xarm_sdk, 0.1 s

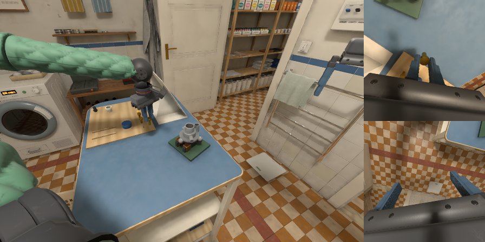R 597 -188 1215, 0 0 -100, 24 97 0, 110. L 554 411 1004, 0 0 -100, -98 22 0, 20. Base. Head 26 36. Camera 138 41 1372, 73 35 -59, 44 -90 0
right.set_servo_cartesian([597.4, -187.8, 1215.0, -179.8, -0.2, 166.0])
right.set_gripper_position(850)
left.set_servo_cartesian([553.7, 411.1, 1004.2, -179.8, 0.3, -102.7])
left.set_gripper_position(152)
base.move(0.0, 0.0, 0.0)
head.move(25.9, 35.6)

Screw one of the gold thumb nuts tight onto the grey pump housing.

right.set_servo_cartesian([597.9, -187.8, 1214.8, -179.8, -0.2, 166.0])
left.set_servo_cartesian([545.4, 349.3, 1014.5, -179.9, 0.2, -98.2])
left.set_gripper_position(77)
